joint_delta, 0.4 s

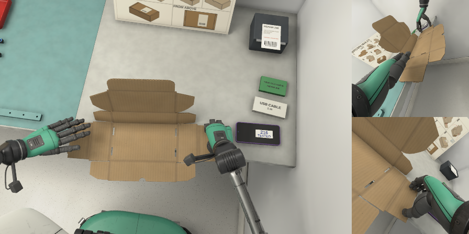R joints 2 42 -17 113 29 -59 17, 448 -234 818, 1 0 -100, 97 23 1, 66, tips 12 8 125, 21 89 126, 4 89 126, -13 90 122, -28 90 109. L joints -22 57 -5 116 90 -33 -54, 364 214 822, 19 -25 -95, -59 75 -31, 30, tips 55 -104 75, 27 -143 97, 4 -154 101, -18 -145 97, -40 -121 88. Torso joints 307. Base. Camera 148 -140 1829, 34 2 -94, 14 -99 3

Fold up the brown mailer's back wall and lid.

R490498498488494519497506t505495500i501500500m499501501r500500500l500501499 L571365378571021395895499t500500500i500501501r500500500l499498497 T498 B500500500
